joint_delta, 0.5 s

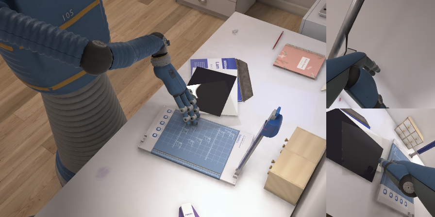R joints 74 -16 59 79 58 83 -77, 456 166 38, -23 -30 -93, 97 -2 -23, 47, tips 93 165 118, 48 231 151, 6 246 161, -30 231 155. L joints 163 66 34 115 62 37 -49, 754 392 813, 65 -63 -42, -71 -70 -6, 154, tips 26 17 196, 37 -167 198, 7 -168 200, -22 -169 194. Torso joints 432. Camera 1138 -639 1275, -42 48 -77, 80 60 -6

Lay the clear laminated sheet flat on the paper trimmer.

R549581471538461357288497t500500500i500498503m503497504 L502500500499504500497500 T499
